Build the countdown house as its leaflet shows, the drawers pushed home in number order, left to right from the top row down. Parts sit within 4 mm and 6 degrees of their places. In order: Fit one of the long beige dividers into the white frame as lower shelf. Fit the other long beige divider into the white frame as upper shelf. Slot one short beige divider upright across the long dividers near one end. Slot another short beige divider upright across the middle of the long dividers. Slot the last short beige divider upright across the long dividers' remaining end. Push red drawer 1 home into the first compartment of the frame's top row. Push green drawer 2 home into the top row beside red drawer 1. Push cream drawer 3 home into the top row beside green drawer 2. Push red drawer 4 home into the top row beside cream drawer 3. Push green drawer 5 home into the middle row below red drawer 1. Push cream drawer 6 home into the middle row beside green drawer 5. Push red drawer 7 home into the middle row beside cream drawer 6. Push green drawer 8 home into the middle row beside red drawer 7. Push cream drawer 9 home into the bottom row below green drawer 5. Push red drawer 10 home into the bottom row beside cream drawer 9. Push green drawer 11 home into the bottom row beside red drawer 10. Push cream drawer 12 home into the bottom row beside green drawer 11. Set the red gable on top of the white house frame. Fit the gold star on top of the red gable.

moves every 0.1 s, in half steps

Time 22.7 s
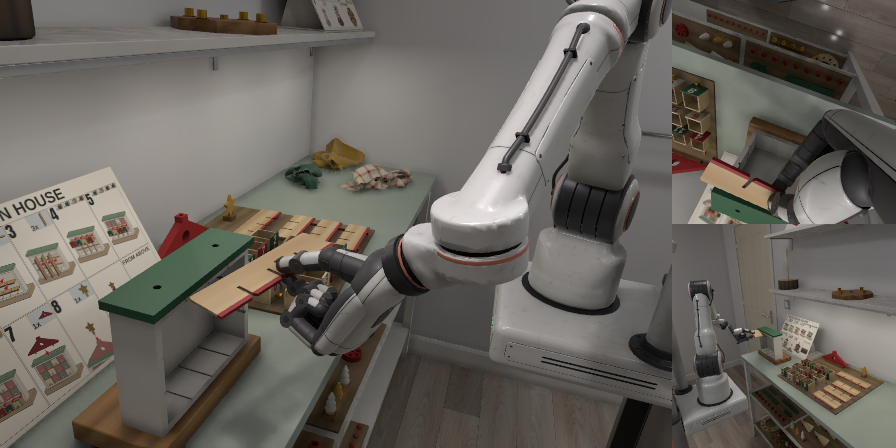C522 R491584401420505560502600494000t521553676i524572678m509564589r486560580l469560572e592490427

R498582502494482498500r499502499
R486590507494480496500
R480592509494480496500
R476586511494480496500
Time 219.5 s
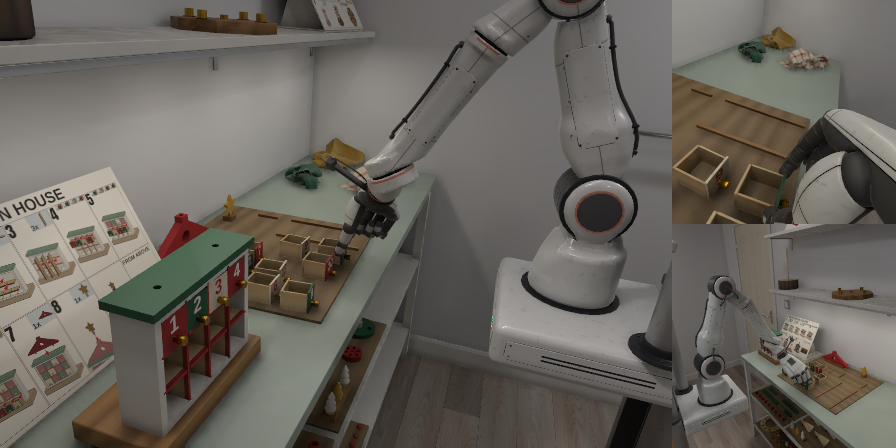C522 R515624526465593512531500595023t521535677i521599678m509561595r486557585l470557577e590484468

R500440494m500500496r500501496l500501497
R497436484m500500496r500501496l500501497
R491444464500502500500
R483460437m500502498r499502498l500501498
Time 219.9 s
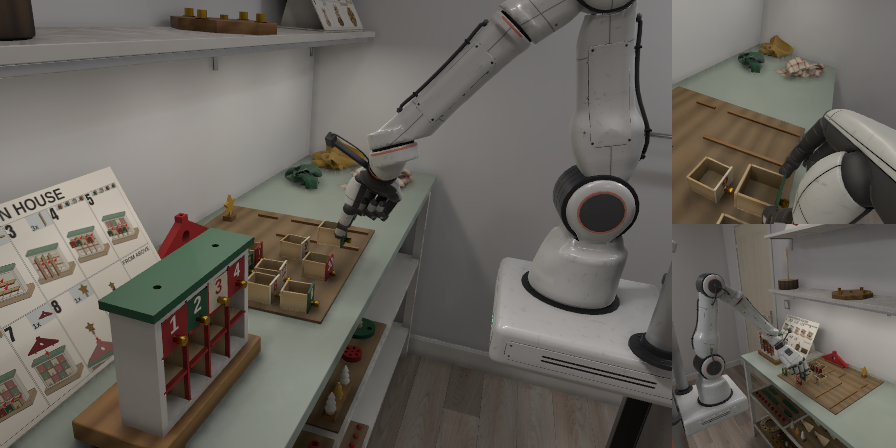C522 R513611520464593512532500595023t521535677i521599678m509562591r486558581l469559574e601481464

R479476415500500502500
R476486401
R474492393m500501499r500502499l500500499
R474496393498500500500
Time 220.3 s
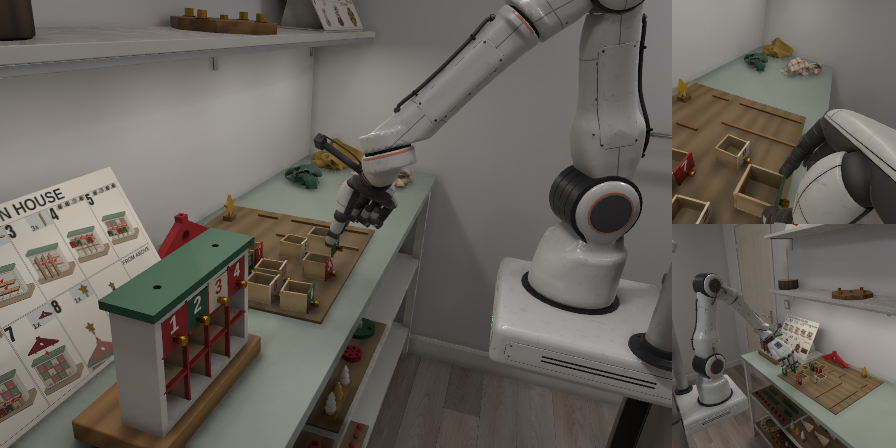C522 R508608498464592514533499594024t521535677i521599678m509564590r486560580l469559573e601481460

R474496393
R474496391
R476496391
R474498391498500502500
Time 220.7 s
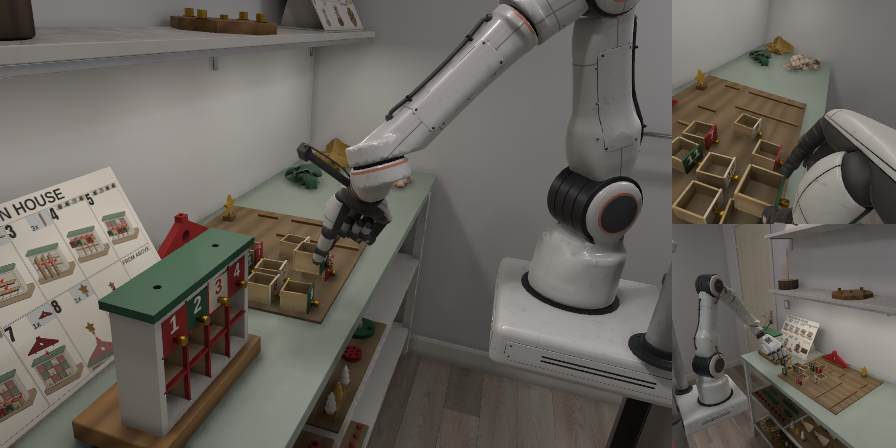C522 R502607475464592514533499594025t521535677i521599678m509564589r486561580l468559572e595483454

R474498391
R474498391
R474496393
R474496391496498502500
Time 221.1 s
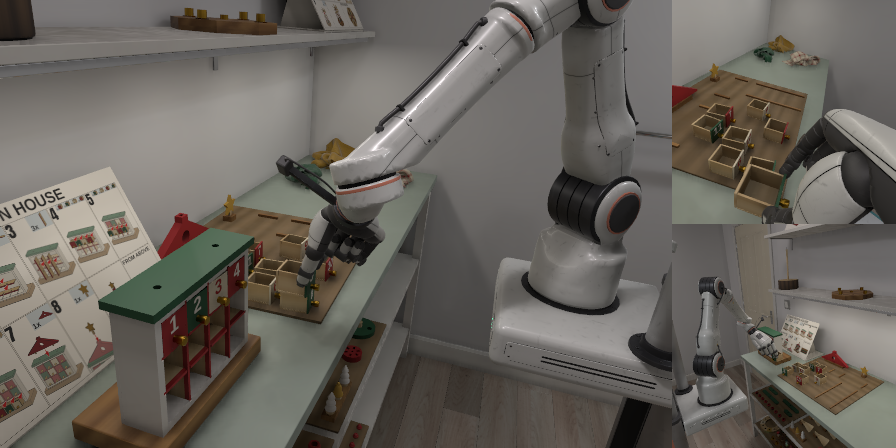C522 R496606451463592515534499594025t521535677i521599678m509564589r486561580l468559572e588486446

R474496391
R474496393498500502500
R474496393
R474498393
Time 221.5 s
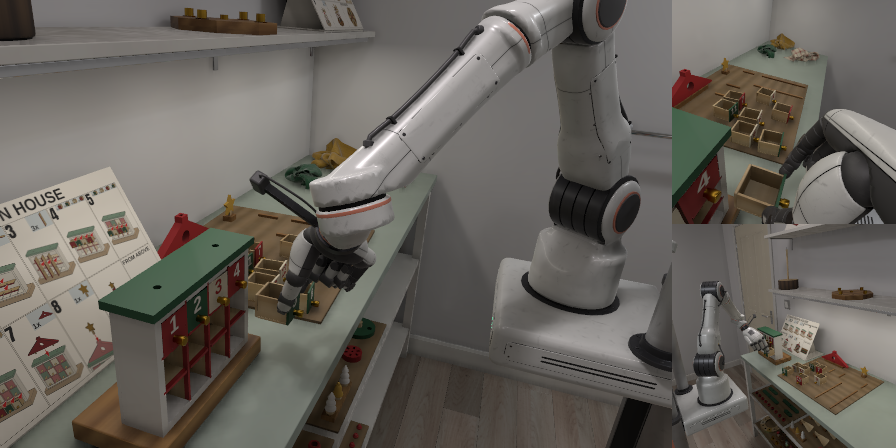C522 R491605427462591515535499594025t521535677i521599678m509564589r486561580l468559572e580492435

R472496395
R472496393498498502500
R470496391
R470496393498500502500
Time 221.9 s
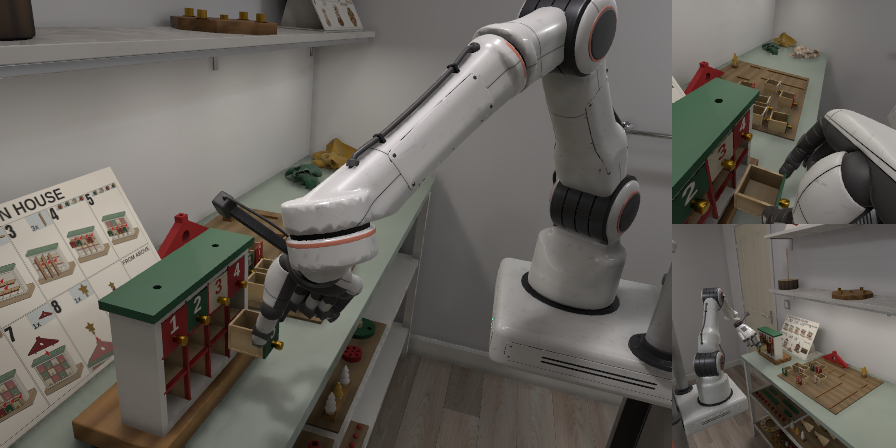C522 R484604404462591515535499594025t521535677i521599678m509564589r486561580l468559572e573501423

R468496399498500504500
R464496403
R461498422
R460498448
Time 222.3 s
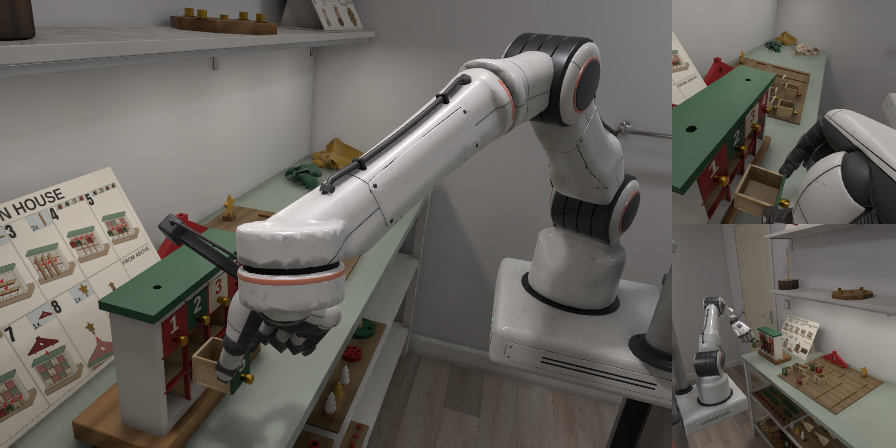C522 R476604385462591515535499594025t521535677i521599678m509564589r486561580l468559572e566515411

R467498473
R478498491
R488498500500500502500
R496498502
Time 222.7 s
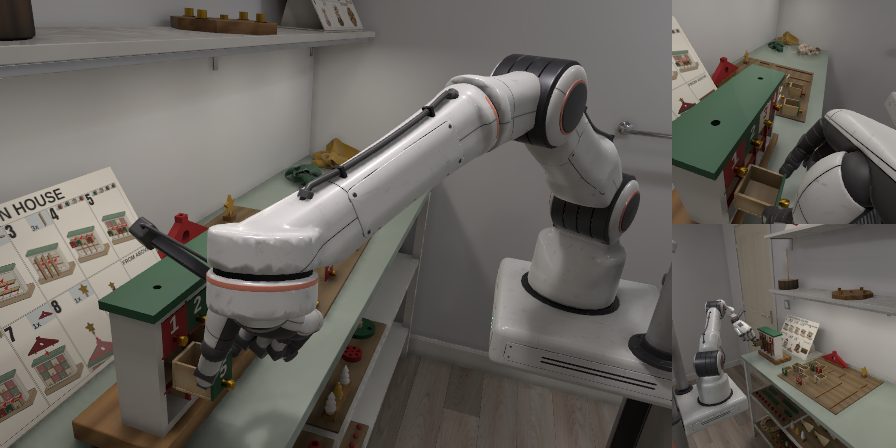C522 R472603383462591515535499594025t521535677i521599678m509564589r486561580l468559572e563521409

hold
hold
hold
R498498500496500500500
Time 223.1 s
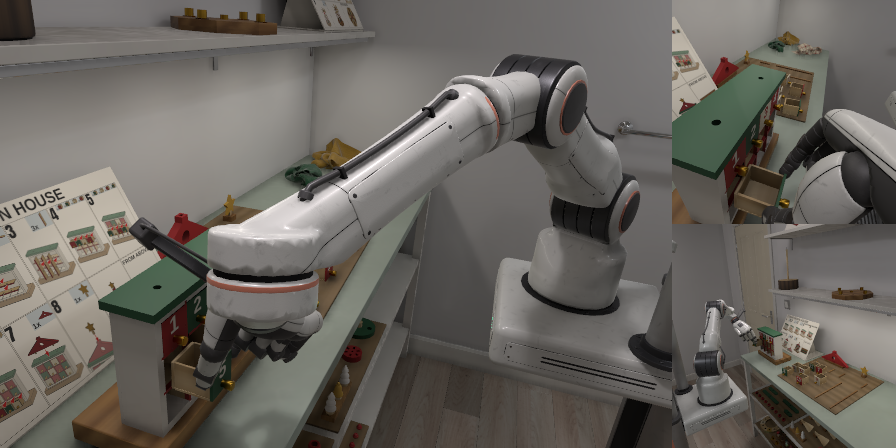C522 R472604383461591515535500594025t521535677i521599678m509564589r486561580l468559572e563521408

R492496500496502498500
R484496505496502496500
R478498509
R469498513
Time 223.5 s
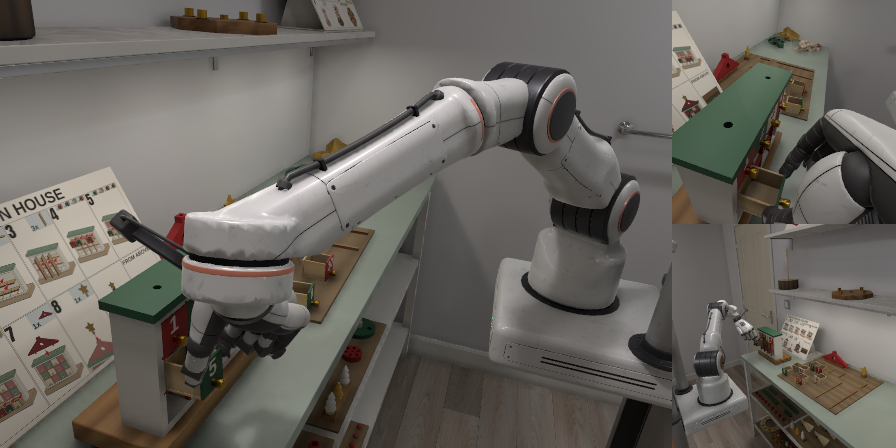C522 R468603383463592513536501593025t521536676i521599678m509564589r486561580l468559572e560523409

R461500516
R463502516
R474500511
R486498507
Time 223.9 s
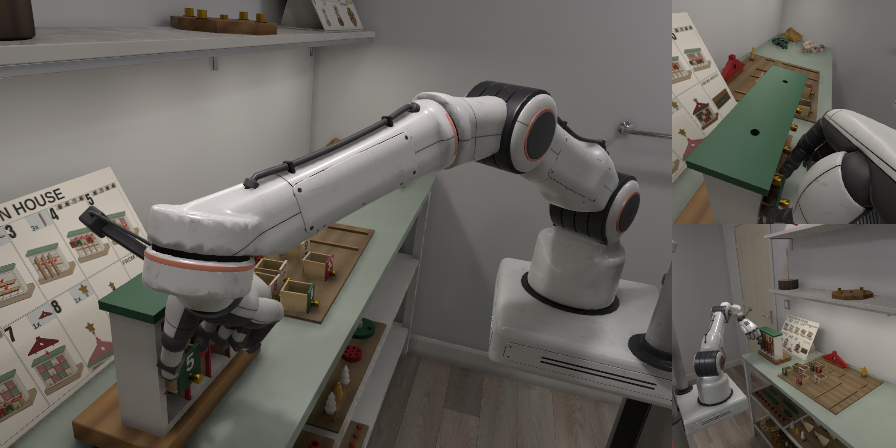C522 R460604386464592513536501593025t521536676i521599678m509564589r486561580l468559572e556530409

hold
hold
Rt501511498i502488498
R502500502t501504499i501496499
Rt500499500i500501500
